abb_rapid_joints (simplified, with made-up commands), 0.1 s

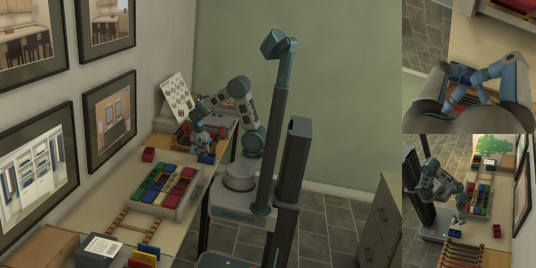R joints 100 -92 17 122 18 42 6, 322 -291 871, -9 -22 -97, 90 -45 2, 17, tips 0 -18 158, 21 0 125, 0 17 158, -21 0 124. Torso joints 564. Base. Camera -83 1344 1749, 22 -88 -41, -96 -28 7
MoveAbsJ [100.4,-92.2,17.0,122.4,18.3,42.5,6.1], v10, fine, tool0;
g_MoveTo 16.6;
Set_thumb [0.0,-18.2,157.5];
Set_index [20.6,0.0,124.6];
Set_middle [0.0,17.5,157.8];
Set_ring [-20.5,0.0,124.4];
Set_torso [563.7];
Set_base [0.0,0.0,0.0];

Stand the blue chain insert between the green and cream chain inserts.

MoveAbsJ [101.7,-89.6,16.7,123.9,21.1,38.0,-8.6], v300, fine, tool0;
g_MoveTo 16.3;
Set_index [20.7,0.0,124.5];
Set_middle [0.0,17.6,157.8];
Set_ring [-20.6,0.0,124.3];
